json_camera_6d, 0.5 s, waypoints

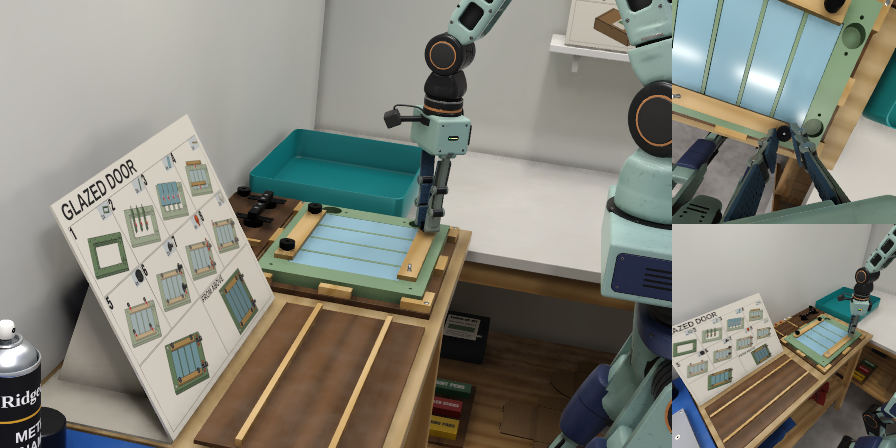R 155 -13 1853, -10 93 35, -37 -36 86, 22. Base. Camera 1534, 9 -93 -35
{"arm": {"position": [0.155, -0.013, 1.853], "rotation": [-0.924, 0.049, -0.378, -0.369, -0.363, 0.856], "gripper": 0.022}, "base": [0.000, 0.000, 0.000]}

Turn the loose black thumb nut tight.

{"arm": {"position": [0.155, -0.013, 1.853], "rotation": [-0.740, -0.305, 0.599, 0.665, -0.204, 0.718], "gripper": 0.018}, "base": [0.000, 0.000, 0.000]}
